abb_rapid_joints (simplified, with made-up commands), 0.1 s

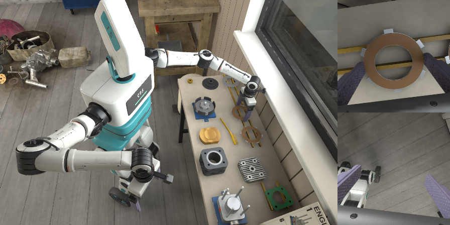R joints -15 128 26 110 -53 83 -148, 382 -335 305, 0 0 -100, 0 -100 0, 128. L joints 77 44 -88 43 89 -78 36, 574 464 26, 0 0 -100, 59 -80 0, 118. Torso joints 389. Base. Camera 593 -576 1188, -29 55 -79, 88 47 1
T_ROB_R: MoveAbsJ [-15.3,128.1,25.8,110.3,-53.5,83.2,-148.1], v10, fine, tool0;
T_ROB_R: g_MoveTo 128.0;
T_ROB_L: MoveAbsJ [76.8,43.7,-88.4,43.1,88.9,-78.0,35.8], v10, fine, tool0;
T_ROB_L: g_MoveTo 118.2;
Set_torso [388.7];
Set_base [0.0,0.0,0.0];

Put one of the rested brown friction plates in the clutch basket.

T_ROB_R: MoveAbsJ [-15.1,128.0,25.8,110.4,-53.5,83.2,-148.1], v10, fine, tool0;
T_ROB_L: MoveAbsJ [79.1,47.2,-87.8,49.9,88.0,-80.8,40.2], v300, fine, tool0;
T_ROB_L: g_MoveTo 108.2;
Set_base [0.1,-0.2,0.0];
